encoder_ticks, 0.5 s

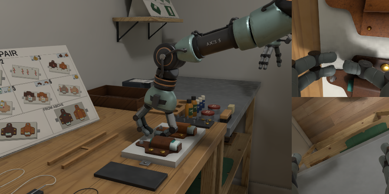R joints 25 0 82 0 -107 -90, 542 -241 153, 0 0 -100, 0 100 0, 126, tips 0 -75 146, 12 74 147, -12 74 147. L joints 3 43 62 44 -60 5, 425 593 26, 20 9 -98, -89 -40 -22, 9, tips 0 12 126, 12 -13 130, -12 -14 130. Torso joints 892. Base. Camera -193 1120 326, 76 -62 -22, -63 -78 0
2335,2047,2977,2046,831,1024,126,0,-75,146,12,74,147,-12,74,147,2082,2534,2748,2551,1366,2107,9,0,12,126,12,-13,130,-12,-14,130,892,0,0,2048

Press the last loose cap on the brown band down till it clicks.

2336,2047,2981,2046,827,1024,126,0,-75,146,12,74,147,-12,74,147,2038,2556,2807,2563,1377,2148,16,0,20,134,12,-13,130,-12,-14,130,890,0,0,2047
